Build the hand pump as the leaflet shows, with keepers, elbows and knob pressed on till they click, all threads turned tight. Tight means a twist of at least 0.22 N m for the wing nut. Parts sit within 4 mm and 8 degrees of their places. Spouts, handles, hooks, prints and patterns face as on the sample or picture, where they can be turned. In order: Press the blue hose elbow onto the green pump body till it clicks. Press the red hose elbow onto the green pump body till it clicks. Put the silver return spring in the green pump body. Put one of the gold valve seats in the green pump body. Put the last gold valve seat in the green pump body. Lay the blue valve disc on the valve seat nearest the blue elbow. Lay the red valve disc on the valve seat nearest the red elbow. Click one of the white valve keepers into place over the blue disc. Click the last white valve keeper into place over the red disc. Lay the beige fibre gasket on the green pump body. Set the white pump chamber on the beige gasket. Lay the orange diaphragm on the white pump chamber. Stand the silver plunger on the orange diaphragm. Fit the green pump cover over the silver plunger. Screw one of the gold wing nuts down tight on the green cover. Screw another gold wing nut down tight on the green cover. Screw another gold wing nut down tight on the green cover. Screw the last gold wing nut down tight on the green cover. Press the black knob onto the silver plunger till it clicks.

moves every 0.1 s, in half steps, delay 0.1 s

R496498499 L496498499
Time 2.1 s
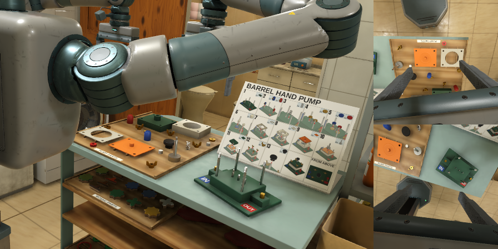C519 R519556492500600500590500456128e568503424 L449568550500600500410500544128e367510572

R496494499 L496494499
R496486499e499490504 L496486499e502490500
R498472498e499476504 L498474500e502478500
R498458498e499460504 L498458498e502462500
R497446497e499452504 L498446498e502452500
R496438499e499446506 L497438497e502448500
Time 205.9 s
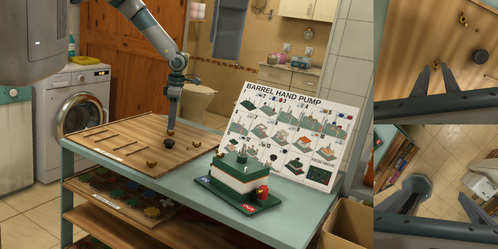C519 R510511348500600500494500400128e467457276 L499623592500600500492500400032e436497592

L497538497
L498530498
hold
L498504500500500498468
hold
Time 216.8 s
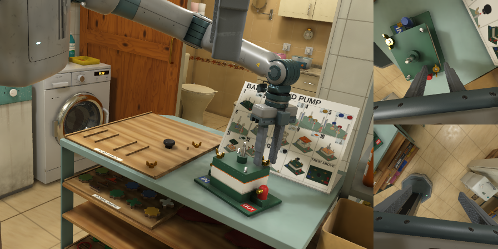C519 R510511348500600500494500400128e467457276 L570605487500600500588500548044e510520546

hold
L498498500500500500460
L496498499500500500492
L496498499500502500492
L496500499500534500492
L496500499500580500500
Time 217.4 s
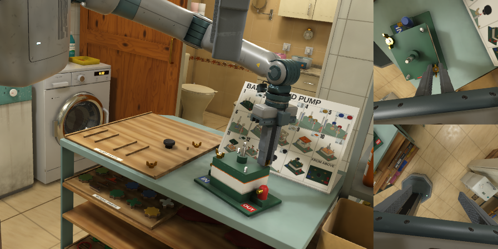C519 R510511348500600500494500400128e467457276 L570605487500600500588500548016e510520546

L496500499500620500500e510486494
L496500499500640500500
L496500499500644500500
L496500499500646500500
L496500499500646500500
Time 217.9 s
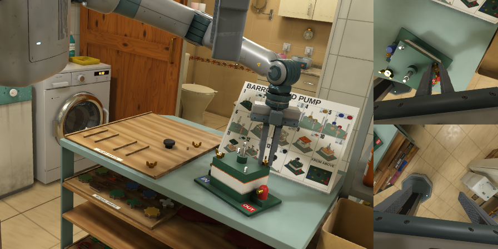C519 R510511348500600500494500400128e467457276 L570605487500600500596500473016e511518546

L496500499500646500500e510486492
L494500499500646500500
L494500499500646500500
L494500501500646500500
L494500501500646500500
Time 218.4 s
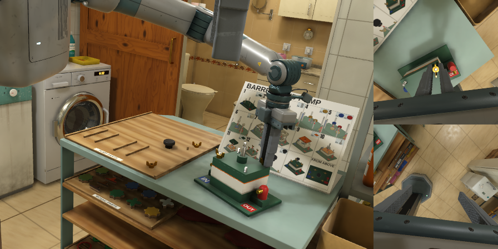C519 R510511348500600500494500400128e467457276 L570605487500600500524500403016e512515546

L494500501500646500500
L494500501502646500500e508486494
L494500501502646500500
L493500503502646500500
L493500503502646500500
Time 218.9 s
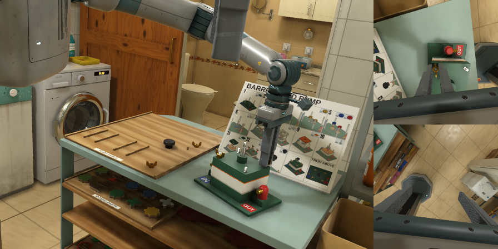C519 R510511348500600500494500400128e467457276 L570605486500600500427500432016e513512546

L493500503502644500500
L493500503502644500500
L495500503502646500500
L495500503502646500500e508490492
L495500503502646500500
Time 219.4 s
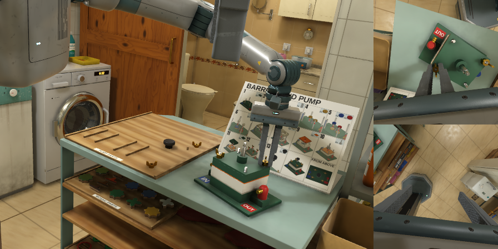C519 R510511348500600500494500400128e467457276 L570605486500600500405500530016e513511546

L495500503502644500500
L497500503502644500500
L497500503500644500500
L497500503500646500500e508490492
L497500503500646500500
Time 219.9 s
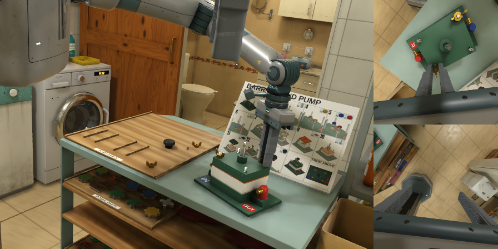C519 R510511348500600500494500400128e467457276 L569605487500600500480500598016e514509545

L497500503502634500500
L498500502502610500500
L498500502500578500500
L498500502500544500500
hold
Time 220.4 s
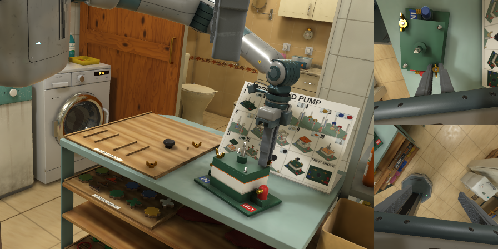C519 R510511348500600500494500400128e467457276 L570605487500600500565500576016e514507545

hold
hold
L496500499500500500528
L496500499500492500500
L498498500500454500500
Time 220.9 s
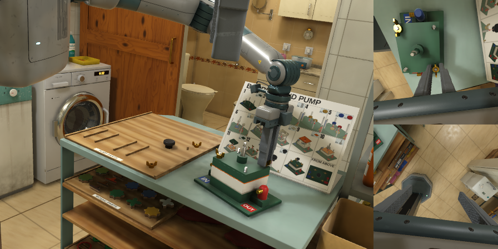C519 R510511348500600500494500400128e467457276 L569605487500600500571500571035e514507545

L498496500500408498500
L498496500500372500500
L498498500500360500500e503504495
L498498500500356500500
L498498500500356500500
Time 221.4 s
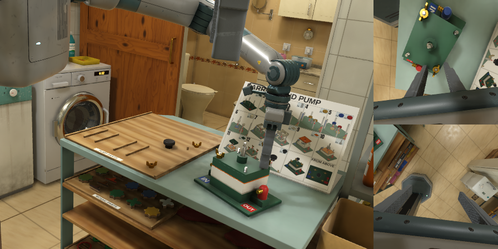C519 R510511348500600500494500400128e467457276 L569605487500600500516500599044e514508545

L498498500500356500500
L498498500500356500500
L500498500500356498500
L498498500500356498500
L498498502500356500500e501510496
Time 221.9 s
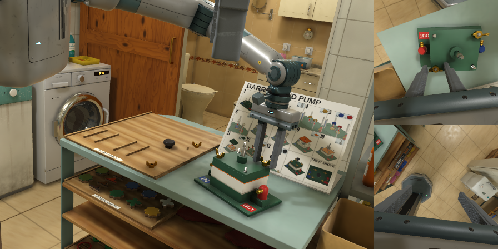C519 R510511348500600500494500400128e467457276 L570605486500600500421500562044e514510545

L498498502498356500500
L500498502500356500500
L498498502500356500500
L498498500500356500500
L498498500500356498500e501508496
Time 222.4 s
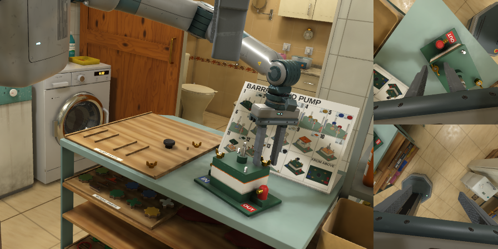C519 R510511348500600500494500400128e467457276 L570605487500600500408500462044e513512545

L500498502500356498500
L500498502500356498500
L498498502500356500500
L496500501500356500500
L498498502500356500500e498512498
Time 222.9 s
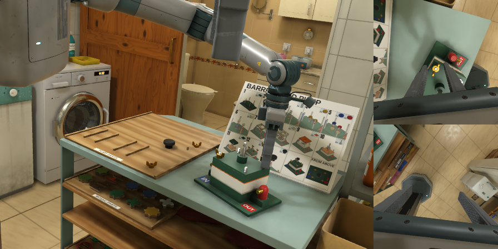C519 R510511348500600500494500400128e467457276 L570605487500600500488500401044e512514546

L498498502500356500500
L498498502500356500500
L498498502500356500500
L496498501500356500500
L498498502500356498500e498510498
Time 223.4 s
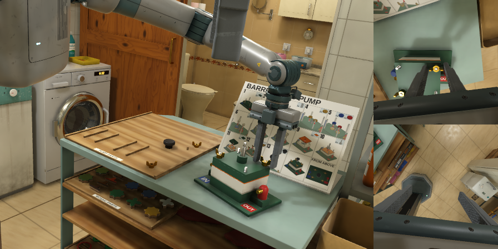C519 R510511348500600500494500400128e467457276 L570605487500600500581500441044e511517546

L496500501500358500500
L498498502500372500500
L498498500500394500500
L498498500500430500500
L498498500500464500460
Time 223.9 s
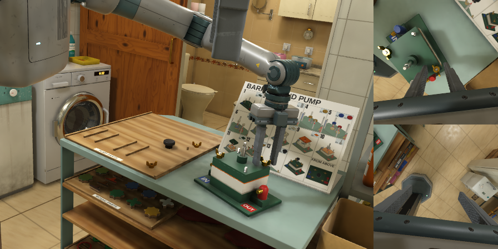C519 R510511348500600500494500400128e467457276 L570605487500600500594500534044e510520547

L496498499500488500460
L498498502500498500461
hold
L496498499500502500500
L496500499500534500500
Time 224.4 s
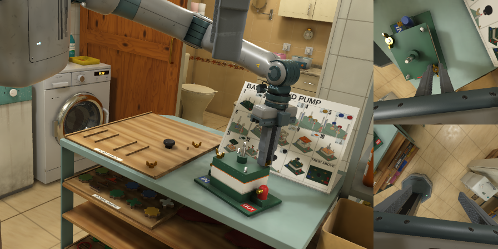C519 R510511348500600500494500400128e467457276 L570605487500600500587500549016e510520546

L496500499500580500500
L496500499500620500500
L496500499500640500500e510484494
L496500499500646500500
L496500499500646500500
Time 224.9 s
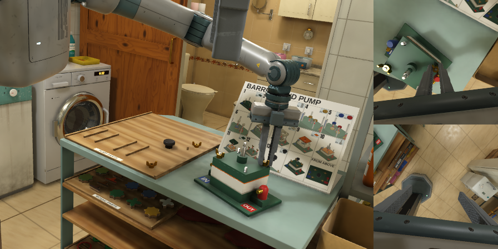C519 R510511348500600500494500400128e467457276 L570605487500600500599500485016e511519546

L496500499502646500500
L496500499502646500500
L494500499500646500500
L494500499500646502500e508488494
L494500501500646502500
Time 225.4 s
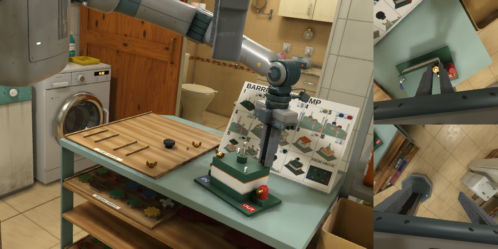C519 R510511348500600500494500400128e467457276 L570605487501600500535500406015e512516546

L494500501502646502500
L494500501502646500500
L494500501502646500500e508488494
L494500501500646502500
L494500501502646502500
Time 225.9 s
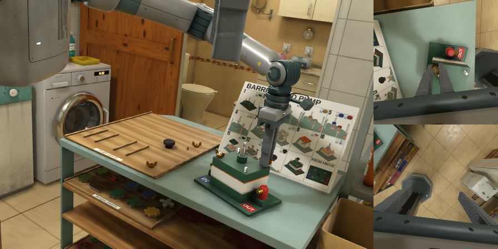C519 R510511348500600500494500400128e467457276 L570605486501600500435500424015e513513546

L493500503502646500500
L493500503502646500500
L493500503502646500500e505488495
L493500503502646500500
L495500503502646500500
